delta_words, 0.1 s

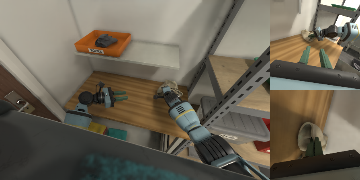R 222 611 557, 4 55 84, -31 -79 53, 3. L -61 492 414, 92 23 32, 33 1 -94, 30. Base. Head 15 47. Camera 1443, 0 73 68, 100 0 0

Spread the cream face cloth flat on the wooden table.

R down 1 away 1 open 2 B500500500
